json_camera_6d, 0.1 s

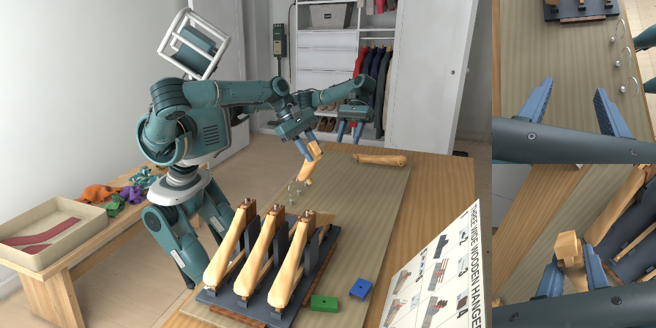R 190 -27 1071, 53 84 11, -80 53 -27, 24. L 352 -84 1324, -31 94 -11, -69 -15 71, 54. Base. Camera 678, -6 -92 -40
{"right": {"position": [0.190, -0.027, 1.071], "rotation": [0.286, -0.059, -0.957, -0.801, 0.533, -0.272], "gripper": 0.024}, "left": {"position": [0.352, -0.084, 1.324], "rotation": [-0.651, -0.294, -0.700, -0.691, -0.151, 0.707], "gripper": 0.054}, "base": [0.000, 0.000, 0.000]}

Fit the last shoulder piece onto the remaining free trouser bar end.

{"right": {"position": [0.161, 0.004, 1.052], "rotation": [0.070, 0.144, -0.987, -0.932, 0.363, -0.013], "gripper": 0.000}, "left": {"position": [0.388, -0.083, 1.376], "rotation": [-0.847, -0.169, -0.504, -0.483, -0.148, 0.863], "gripper": 0.054}, "base": [0.000, 0.000, 0.000]}
